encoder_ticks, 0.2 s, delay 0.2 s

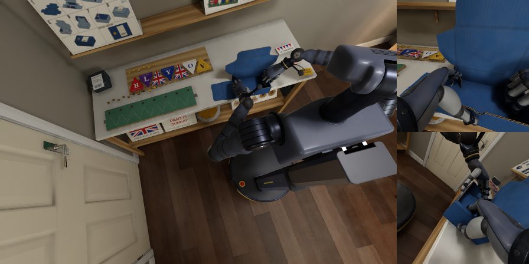R joints 57 42 -81 89 108 -49 -67, 473 -88 780, -1 16 -99, -7 98 16, 4, tips 16 42 123, 21 62 125, 4 60 124, -13 57 121, -27 61 109. L joints 3 26 -42 119 -17 -57 95, 478 63 805, 39 -53 -75, -89 -44 -15, 96, tips 16 16 121, 21 -109 122, 4 -109 124, -12 -109 120, -28 -108 100. Torso joints 678. Base. Camera -86 407 1806, 33 2 -94, -24 -97 -10
2693,2527,1122,3065,3282,1490,1286,4,16,42,123,21,62,125,4,60,124,-13,57,121,-27,61,109,2083,2349,1572,3405,1851,1403,3125,96,16,16,121,21,-109,122,4,-109,124,-12,-109,120,-28,-108,100,678,0,0,2048

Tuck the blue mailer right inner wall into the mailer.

2650,2532,1168,3045,3350,1492,1211,0,20,75,104,20,41,116,4,52,120,-12,53,119,-27,60,109,2085,2348,1572,3400,1865,1400,3125,96,15,14,121,15,-109,122,7,-104,125,-12,-109,120,-28,-107,101,678,0,0,2048
